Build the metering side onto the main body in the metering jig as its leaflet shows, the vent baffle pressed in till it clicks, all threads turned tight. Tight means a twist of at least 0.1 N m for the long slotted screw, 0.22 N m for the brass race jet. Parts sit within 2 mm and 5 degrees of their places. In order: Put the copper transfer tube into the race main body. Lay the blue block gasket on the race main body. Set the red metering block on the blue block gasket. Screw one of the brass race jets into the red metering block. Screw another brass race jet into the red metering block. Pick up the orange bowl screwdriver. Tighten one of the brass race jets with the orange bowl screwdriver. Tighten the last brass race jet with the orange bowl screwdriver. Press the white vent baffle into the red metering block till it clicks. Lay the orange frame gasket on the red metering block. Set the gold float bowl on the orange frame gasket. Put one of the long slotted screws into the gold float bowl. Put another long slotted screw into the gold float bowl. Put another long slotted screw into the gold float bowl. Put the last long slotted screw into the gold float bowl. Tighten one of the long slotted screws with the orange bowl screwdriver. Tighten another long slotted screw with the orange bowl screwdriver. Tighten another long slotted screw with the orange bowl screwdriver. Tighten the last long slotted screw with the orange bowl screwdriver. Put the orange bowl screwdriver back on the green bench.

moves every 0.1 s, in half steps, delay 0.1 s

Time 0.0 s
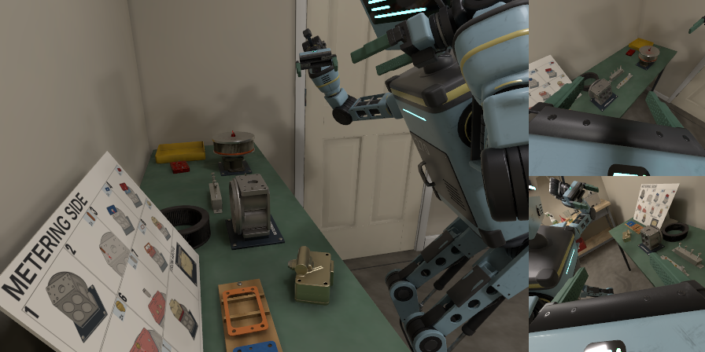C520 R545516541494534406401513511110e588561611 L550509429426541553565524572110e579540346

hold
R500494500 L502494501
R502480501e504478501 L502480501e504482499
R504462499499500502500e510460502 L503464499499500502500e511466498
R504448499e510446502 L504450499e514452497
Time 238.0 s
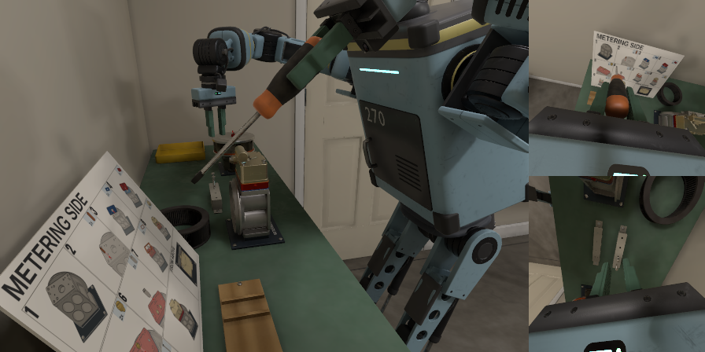C520 R464558484500600500420500440023e502499552 L505509346429569485480500598029e599504311

R471586544500486500500
R475586536500488500500
R482576531500490502500
R486558521500492502500
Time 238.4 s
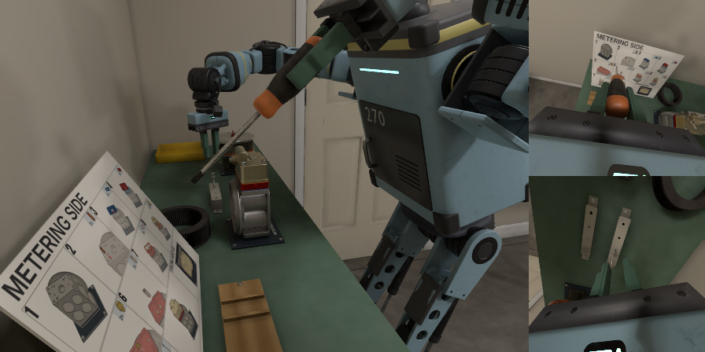C520 R458577493500600500426500432023e502508556 L505509346429569485480500598029e599504311

R491538511500494500500
R496522506
hold
hold
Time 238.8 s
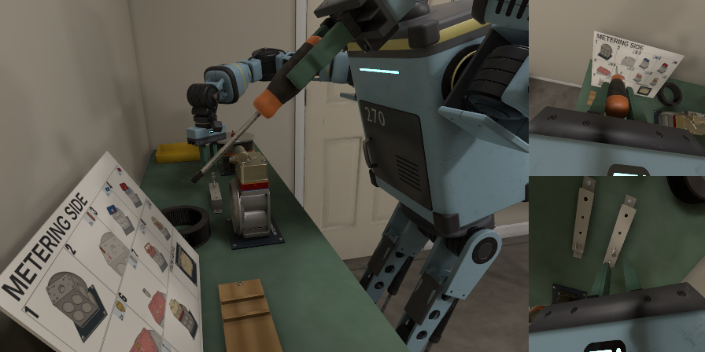C520 R456584496500600500429500430023e502511556 L505509346429569485480500598029e599504311

hold
hold
hold
R506510496
R513522493500500502500
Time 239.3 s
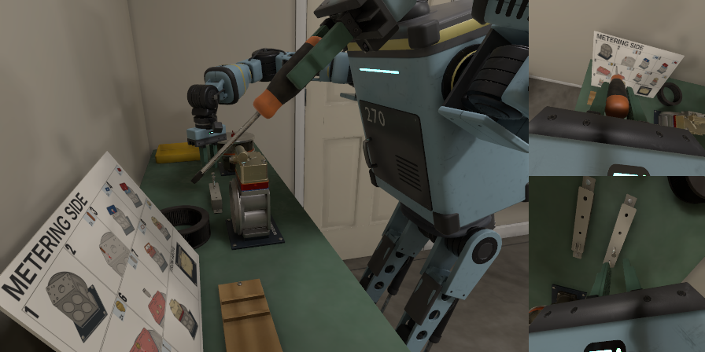C520 R457585495500600500429500430023e502511556 L505509346429569485480500598029e599504311

R512528495e498504498
R508526497
R504520496
R502516498
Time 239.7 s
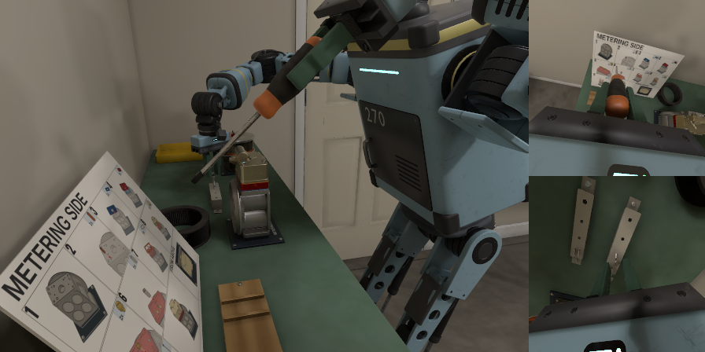C520 R459590494499600500429500430023e502513555 L505509346429569485480500598029e599504311

R500510500
R500508500
hold
hold
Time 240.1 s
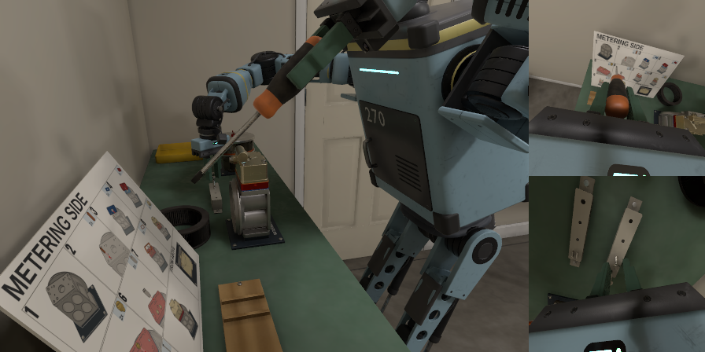C520 R459592494499600500429500430023e502514555 L505509346429569485480500598029e599504311

hold
R500498500500500500477
hold
hold
hold
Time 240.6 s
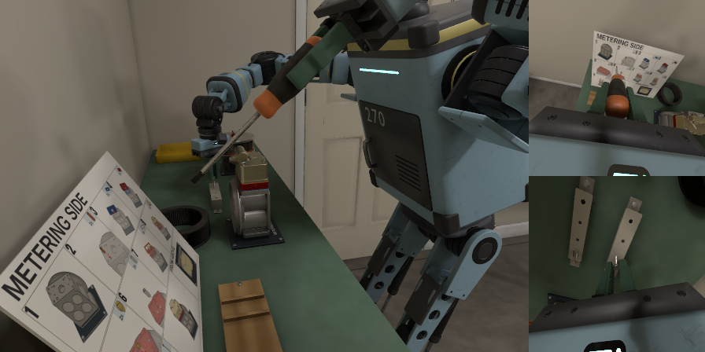C520 R459592494499600500429500430010e502513555 L505509346429569485480500598029e599504311

R500492500
R500478500
R500460500
R500448500
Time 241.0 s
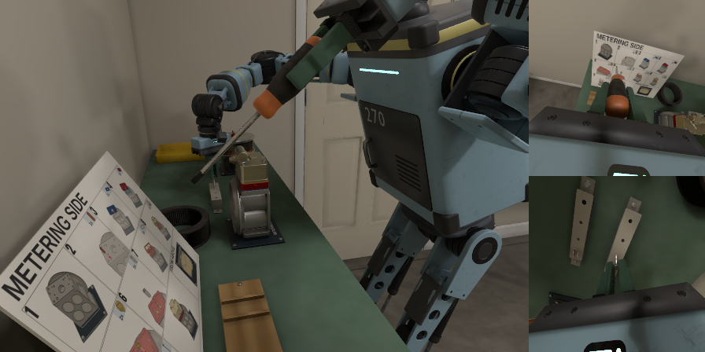C520 R459589494499600500429499430010e502511556 L505509346429569485480500598029e599504311

R502434496500502500500
R509418485500508498500
R512408477500512498500
R516406471500514500500e503454490
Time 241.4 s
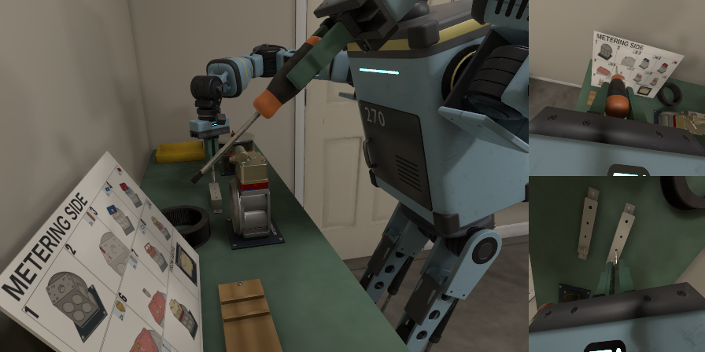C520 R460573492500600500426500433010e503505556 L505509346429569485480500598029e599504311

R518408465500516500500e501448482
R523412458500516498500
R528422450500516498500
R532428442500518500500
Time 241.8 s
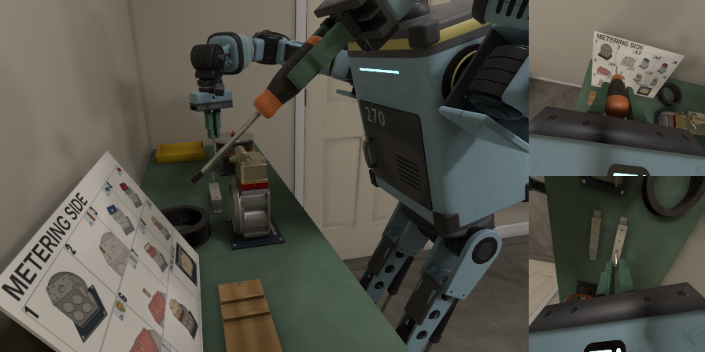C520 R464553484500600500419500442010e503494551 L505509346429569485480500598029e599504311

R537436434500520500500
R541448427500522500500
R546462421498524500500e494466443
R548474417498526498500e494468437
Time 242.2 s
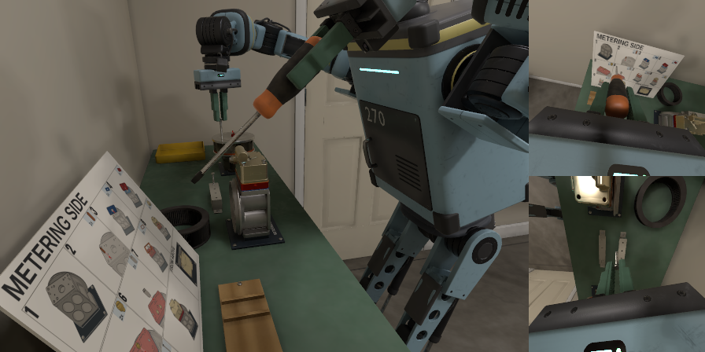C520 R473541470500600500410500455010e501487540 L505509346429569485480500598029e599504311

R543490425500526498500
R534506438500524500500
R525506454498520500500
R516506473500514500500
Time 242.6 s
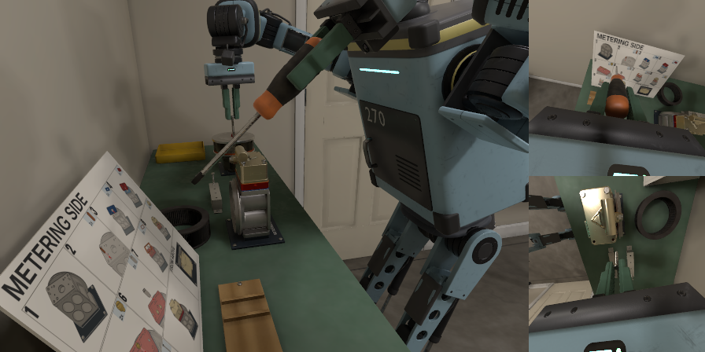C520 R481539455500600500404500473010e500484529 L505509346429569485480500598029e599504311

R507506486500508500500
R502502496
hold
hold
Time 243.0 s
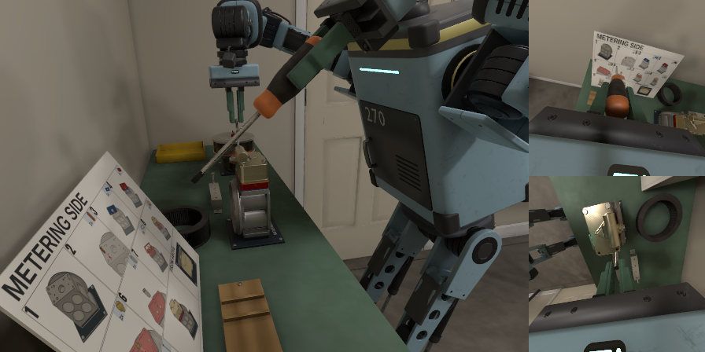C520 R483540452500600500402500478010e500484528 L505509346429569485480500598029e599504311

R500500500
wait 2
R500502500
R500506498502500502500
R500510498
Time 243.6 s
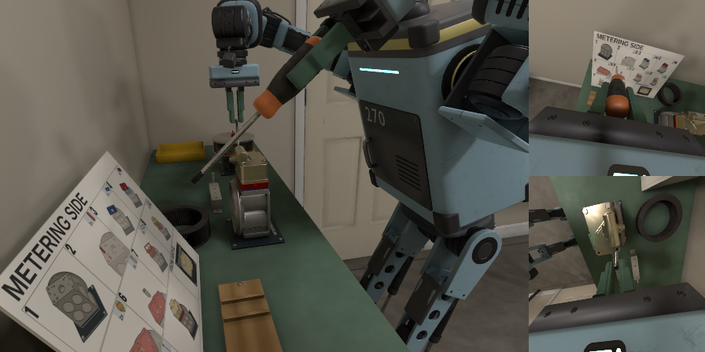C520 R483540452500600500402500478010e500484527 L505509346429569485480500598029e599504311

R500512496502500502500
R500512498
R500510498
R500510498500500502500
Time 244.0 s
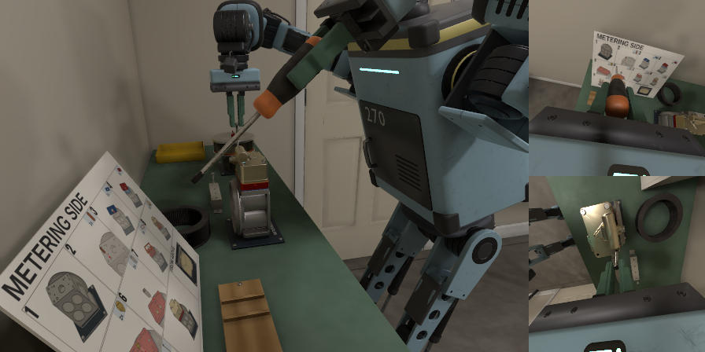C520 R483543451499600501402499478010e499484527 L505509346429569485480500598029e599504311

R500510500
R500510500
R500512500
R500512500
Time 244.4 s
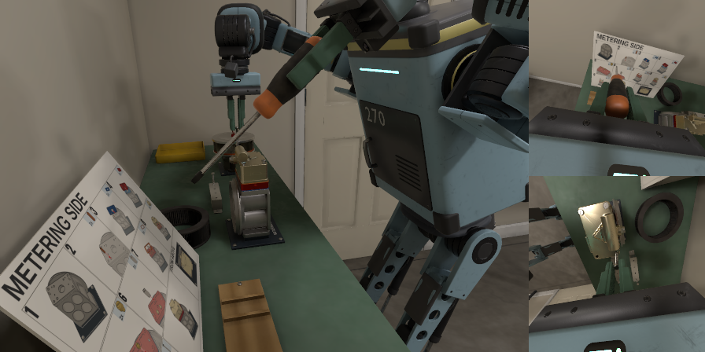C520 R483545451498600501402498478010e499485527 L505509346429569485480500598029e599504311

R500512500
R500512500
R502512500
R500510500
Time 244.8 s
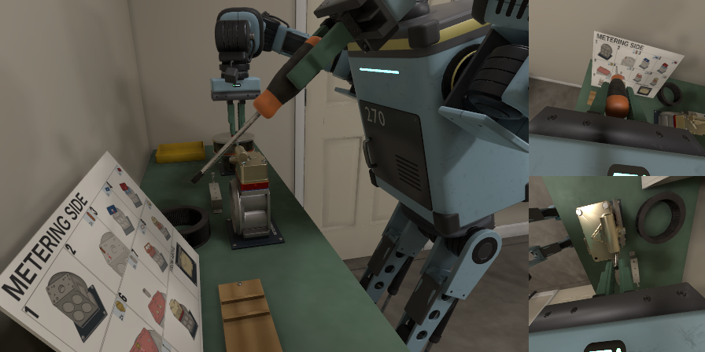C520 R483548451498600501403498478010e498487526 L505509346429569485480500598029e599504311

R500510500
R500510500
R500512500
R500512500
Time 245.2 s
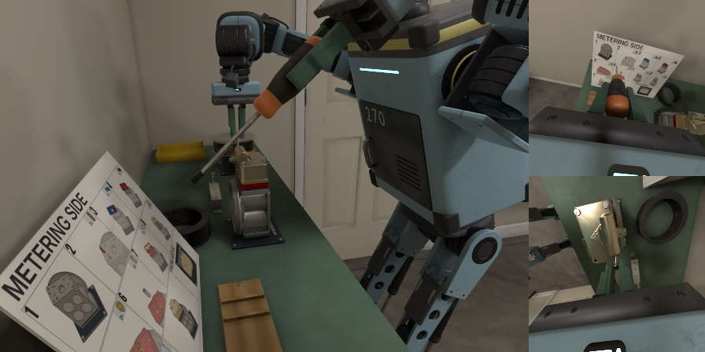C520 R483550451498600501403498478010e498488526 L505509346429569485480500598029e599504311

R500512500
R500510500
R500510502
R500510500e500498498
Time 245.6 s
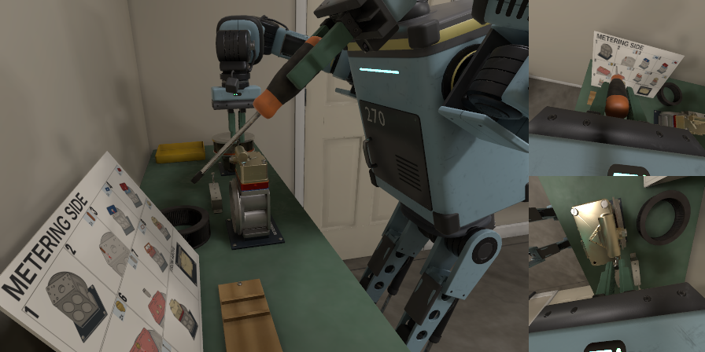C520 R483553451498600501403498478010e498489526 L505509346429569485480500598029e599504311

R500512500
R500510500
R500510500
R500512500
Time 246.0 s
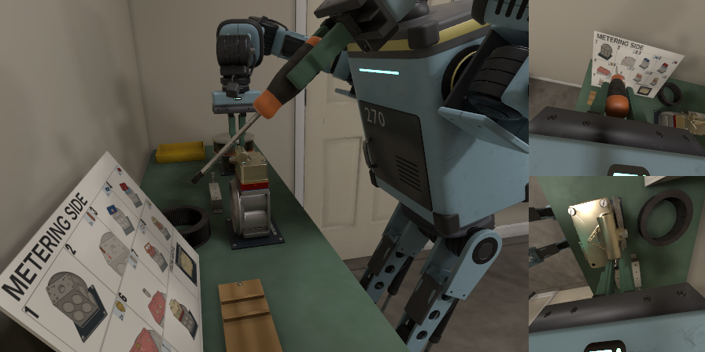C520 R483555451498600501403498478010e497489526 L505509346429569485480500598029e599504311

R500512500
R500510500
R502510500
R502512500
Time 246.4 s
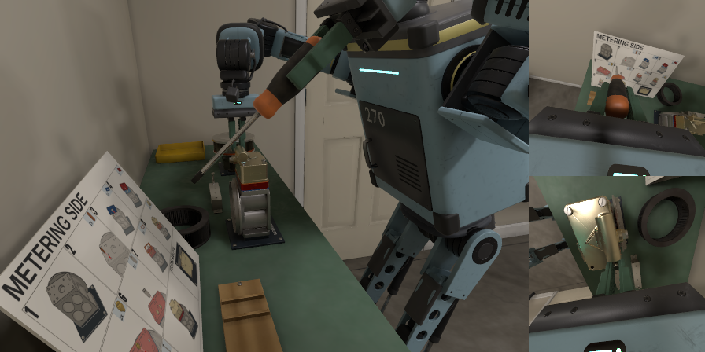C520 R483557451498600501403498478010e497491526 L505509346429569485480500598029e599504311

R500512500
R500512500
R500514500
R500500500
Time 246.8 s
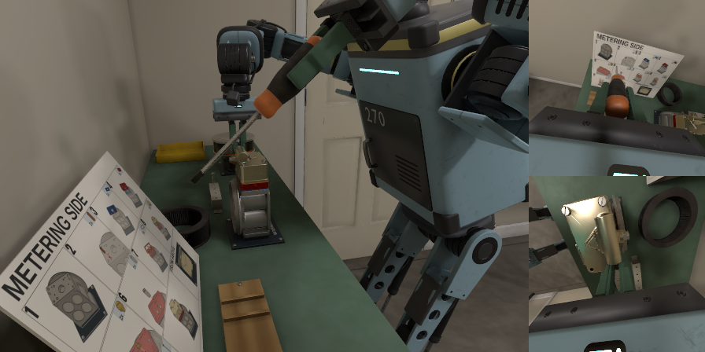C520 R483559451498600501402498478010e497492526 L505509346429569485480500598029e599504311

hold
hold
hold
hold
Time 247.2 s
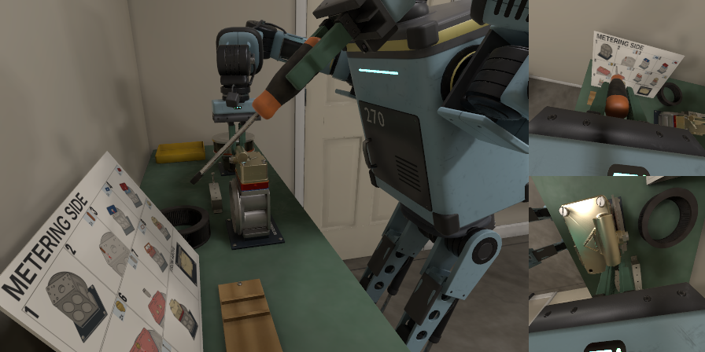C520 R483559451498600501403498478009e497491526 L505509346429569485480500598029e599504311

hold
R500500502502500500510
hold
R500500500
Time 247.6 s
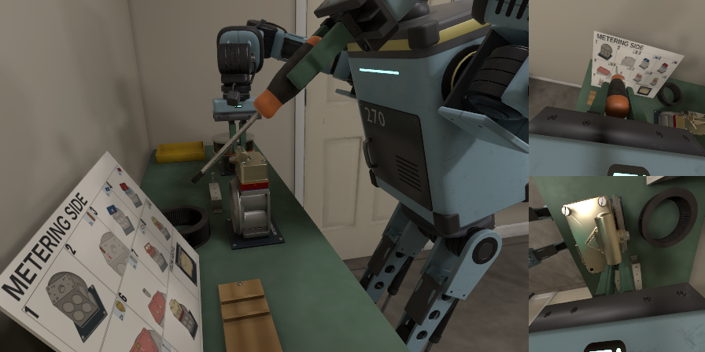C520 R483559451498600502403498478019e497491526 L505509346429569485480500598029e599504311

hold
R500498500
R500484500
R500468500
R500454500
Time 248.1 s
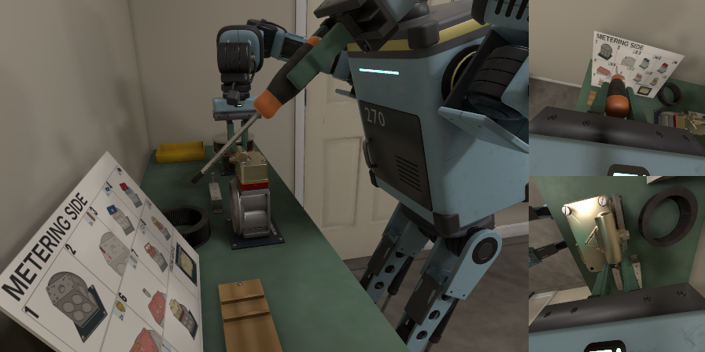C520 R483556451498600502403498478019e497490526 L505509346429569485480500598029e599504311

R495456508500498500503
R481494539500490498500
R467536570500480498500
R458556585498476498500
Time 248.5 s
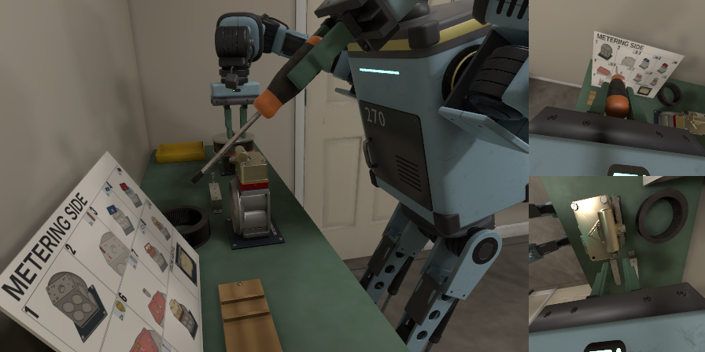C520 R481552457498600502404499473022e498491533 L505509346429569486480500598029e599504311

R458556587498476498500e509532573
R460554587500478500500
R460552583502478500500
R460556583500476498500
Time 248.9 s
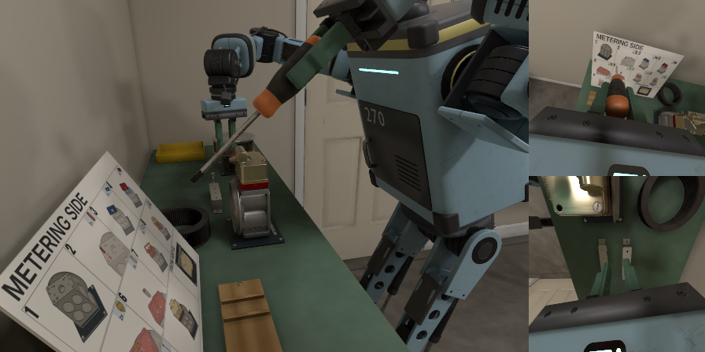C520 R471564475499600501410499456022e500498548 L505509346429569485480500598029e599504311

R458556585500476498500
R460554587500478500500
R462552584500478500500e517524541
R465546574500480500500
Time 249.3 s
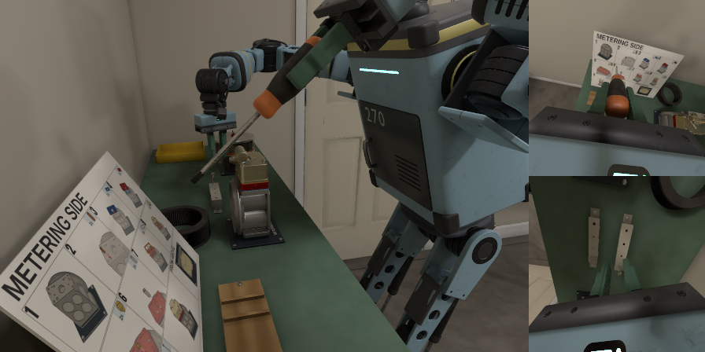C520 R463576494500600500419500441022e504505558 L505509346429569485480500598029e599504311

R472538558500484500500
R481526541500488500500
R488516525
R493506512502498500500
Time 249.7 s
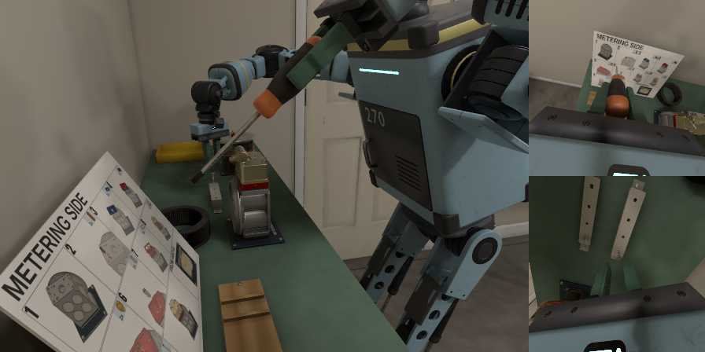C520 R457583505500600500426500432022e506509562 L505509346429569485480500598029e599504311

hold
hold
hold
hold
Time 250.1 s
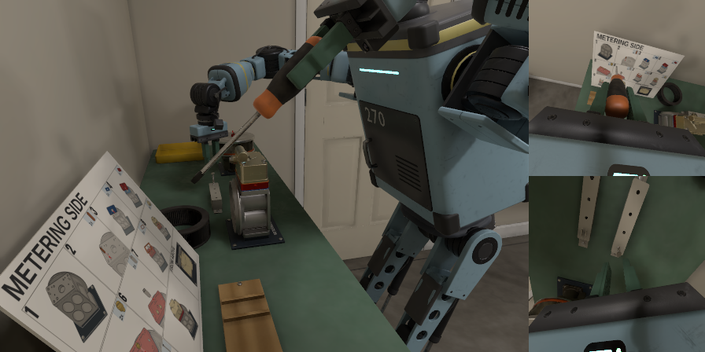C520 R456584506500600501427501432022e506509562 L505509346429569485480500598029e599504311

R503510492498498500500
R503522486
R501528486
R501528492
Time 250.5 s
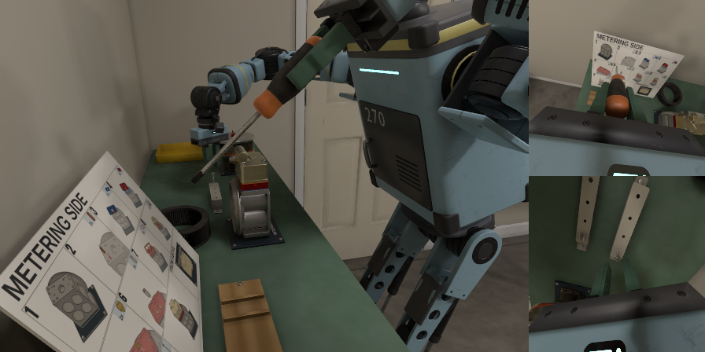C520 R457588504501600500427500431022e505511560 L505509346429569485480500598029e599504311

R500522496498500502500
R500518498
R500510500
R500506500
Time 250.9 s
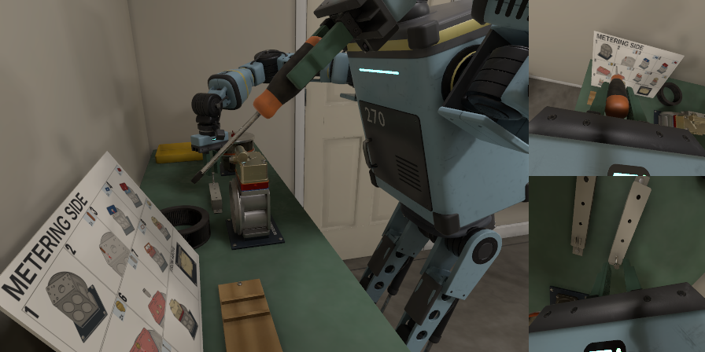C520 R457591503500600499427499431022e504513560 L505509346429569485480500598029e599504311

hold
hold
hold
R500500500500500500478
hold
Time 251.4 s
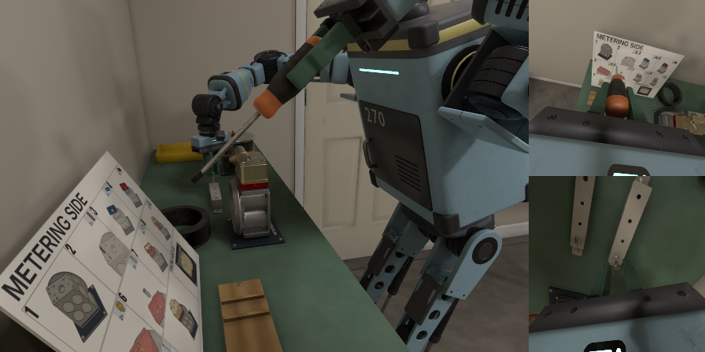C520 R457592503500600499427499431018e504513560 L505509346429569485480500598029e599504311

hold
hold
R500492500
R500478500
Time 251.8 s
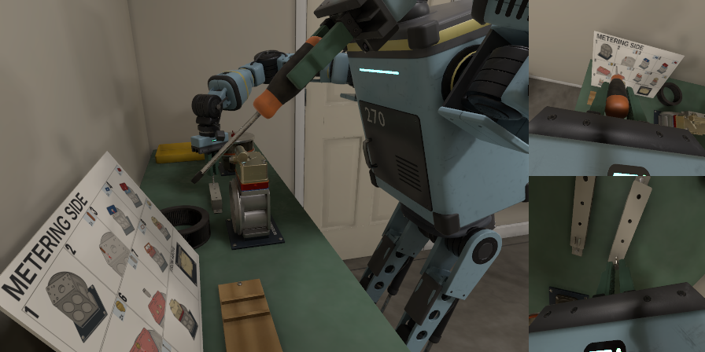C520 R457591503500600499427499431010e504513560 L505509346429569485480500598029e599504311

R500460500
R500448500
R504436494500502500500e504466502
R511420483500508500500
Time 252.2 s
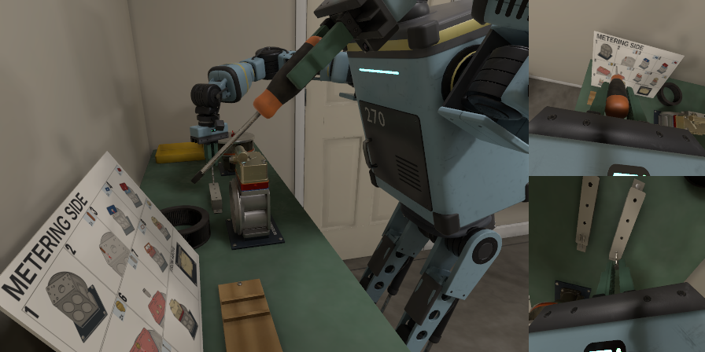C520 R457580503499600499427499432010e506508561 L505509346429569485480500598029e599504311

R518410473500512498500
R522410469500514498500
R527414464500514498500
R529418458500514500500
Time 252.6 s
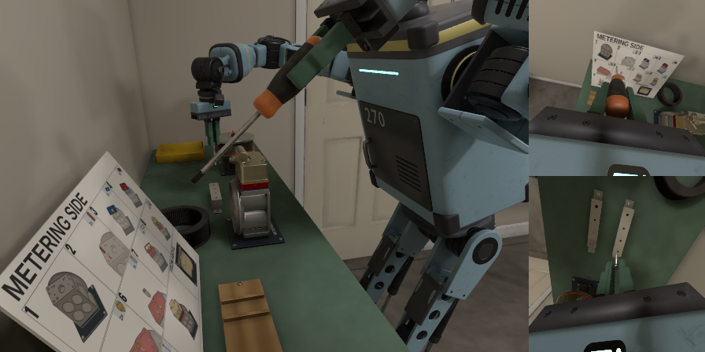C520 R462561496500600499420499440010e506499560 L505509346429569485480500598029e599504311

R536426450500514500500e498454474
R540432443500516498500e496454468
R545440437500518498500
R549450433500518500500
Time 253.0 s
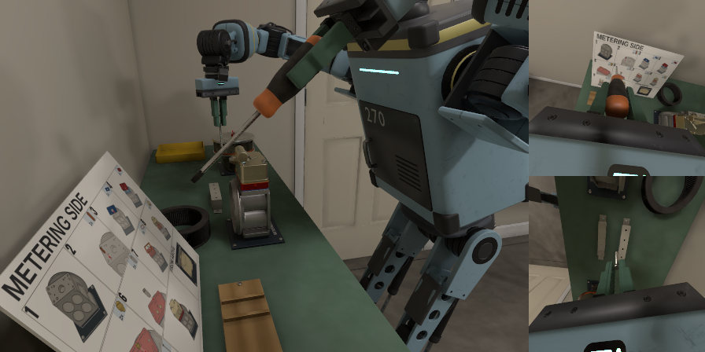C520 R470546484500600500414500450010e505490554 L505509346429569485480500598029e599504311

R551458429500518500500
R553468426500518498500
R555478424500520498500
R556486422500520500500e494470443
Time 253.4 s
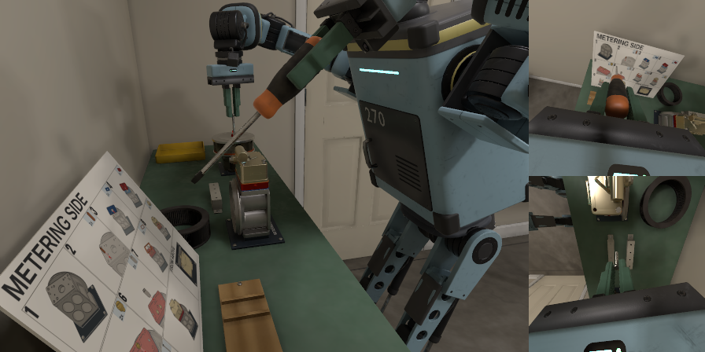C520 R482539468500600500407500463010e503484543 L505509346429569485480500598029e599504311

R553496428500522500500e496472444
R546504439500522500500
R533510454500518500500
R520506471498514500500
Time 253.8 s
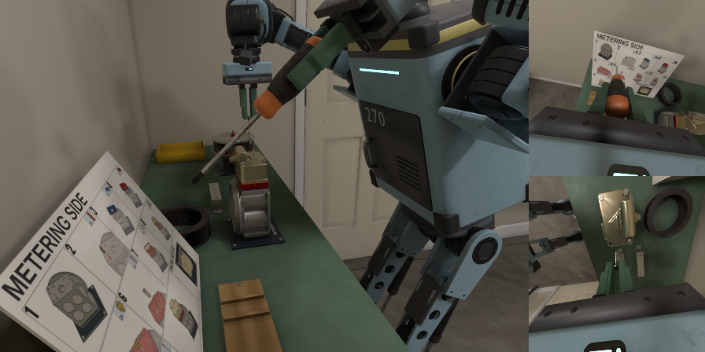C520 R492539455500600501403500477010e502480532 L505510346429569485480500598029e599504311

R511504487
R504502494500502500500
hold
hold
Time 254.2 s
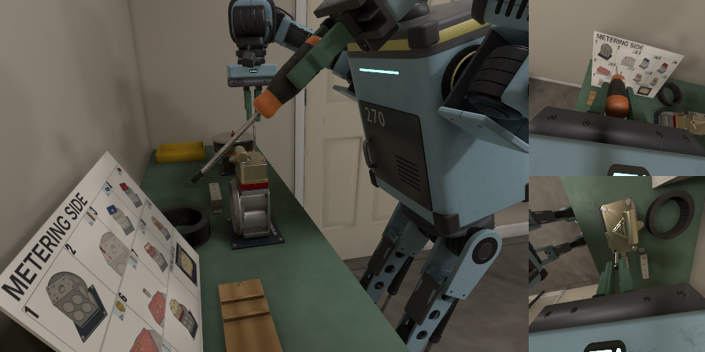C520 R493540453500600500402500481010e502479530 L505509346429569485480500598029e599504311

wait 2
R500502502
R502506502
R504510502
R506510502500500502500
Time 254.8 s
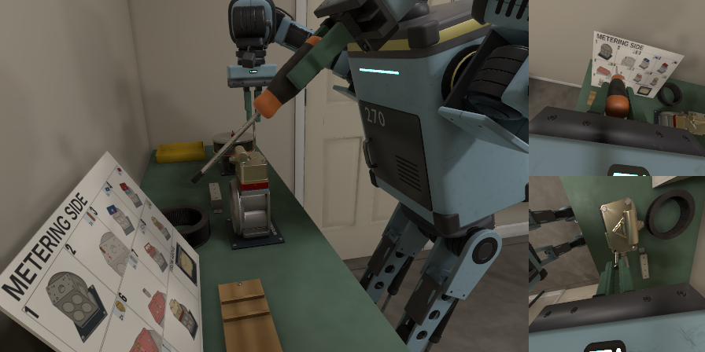C520 R494541453500600500402500481010e502480530 L505509346429569485480500598029e599504311

R504510502
R502510500
R502512500
R500510500
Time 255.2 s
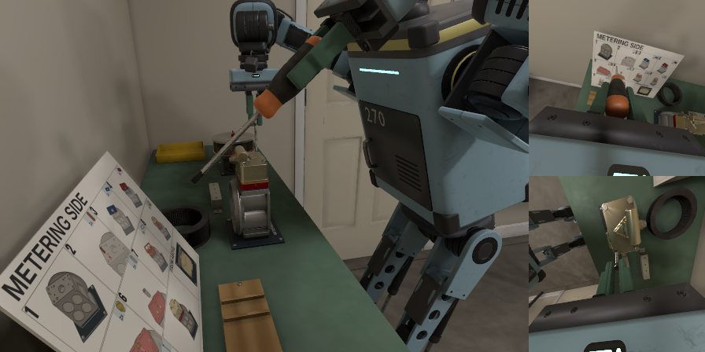C520 R494543454499600500402499481010e501481530 L505509346429569485480500598029e599504311

R500510500
R500510500
R500512500
R500512500
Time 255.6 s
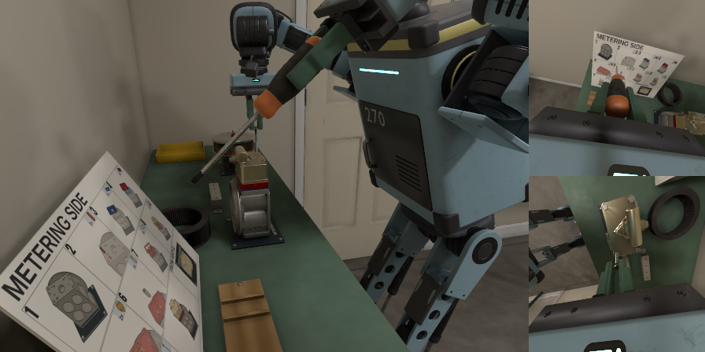C520 R494546454499600500402499480010e501482530 L505509346429569485480500598029e599504311

R500510500
R500510500
R500512500
R500512500
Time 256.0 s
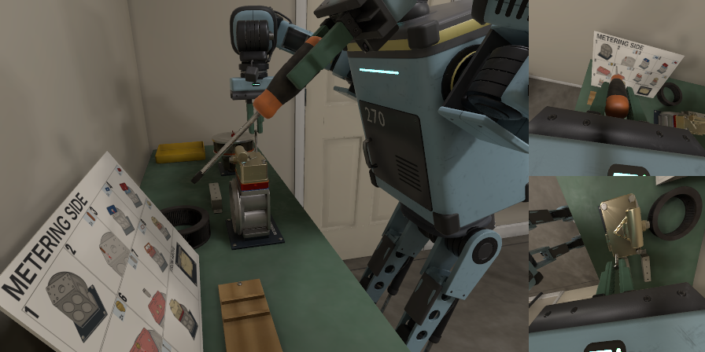C520 R494548454499600500402499481010e500483530 L505509346429569485480500598029e599504311

R500510500
R500510500
R500512500
R500512500
